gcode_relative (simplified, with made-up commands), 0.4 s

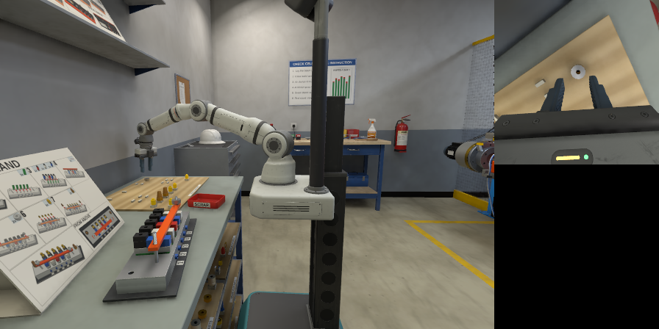R 778 -253 77, 10 -5 -99, -44 -90 0, 38. Base. Camera 89 1102 347, 9 -98 -18, -100 -9 -2

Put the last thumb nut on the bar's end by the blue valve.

G91 G1 X2.3 Y-4.7 Z-0.1 A-0.1 B-0.2 C0.2 S38.0
